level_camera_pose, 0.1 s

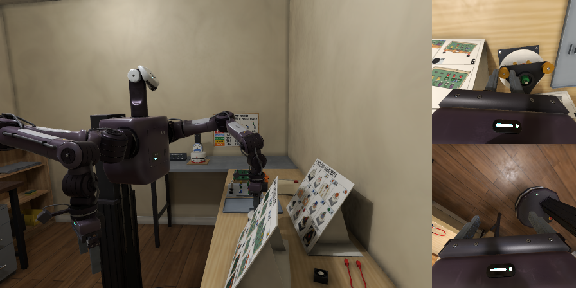R -355 400 643, 0 100 0, -65 0 76, 110. L 161 441 1041, 0 100 0, 31 0 95, 24. Base. Camera 545, 0 15 99, 100 3 0
R411600411500600500435500576110 L540610510500600500531500595024 B500500500

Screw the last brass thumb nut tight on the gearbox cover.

L540610510500600500534500594000
